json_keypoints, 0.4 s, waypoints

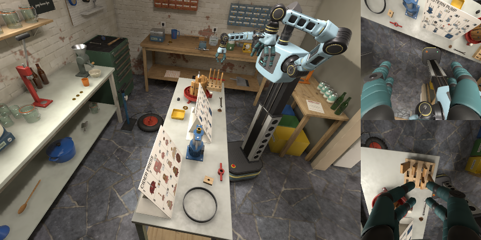R 230 -542 288, 1 1 -100, -97 23 0, 21, tips 19 -19 131, 19 18 131, -19 18 131, -19 -18 131. L 367 258 646, 0 0 -100, 0 -100 0, 112, tips 19 66 131, 19 -66 131, -19 -66 131, -19 66 131. Base. Camera 1007 1108 1022, -18 -73 -66, -98 20 6
{"right": {"points": [229.0, -542.6, 407.9, 249.5, -546.5, 288.0, 209.8, -537.2, 287.9], "thumb": [18.6, -18.6, 130.9], "index": [18.6, 18.4, 130.9], "middle": [-18.6, 17.9, 130.7], "ring": [-18.6, -18.1, 130.7]}, "left": {"points": [367.1, 257.8, 765.7, 366.9, 191.9, 645.7, 367.0, 323.6, 645.7], "thumb": [18.6, 66.1, 131.1], "index": [18.6, -66.1, 131.0], "middle": [-18.6, -66.1, 131.0], "ring": [-18.6, 66.1, 131.0]}, "base": [0.0, 0.0, 0.000]}

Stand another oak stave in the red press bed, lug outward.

{"right": {"points": [212.3, -553.3, 306.1, 231.3, -561.5, 186.2, 193.5, -545.4, 186.1], "thumb": [18.6, -18.0, 131.0], "middle": [-18.6, 18.3, 130.5], "ring": [-18.6, -17.9, 130.6]}, "left": {"points": [367.8, 257.6, 765.6, 367.7, 191.6, 645.7, 367.8, 323.3, 645.6], "ring": [-18.6, 66.2, 131.0]}, "base": [-0.2, -0.1, 0.000]}
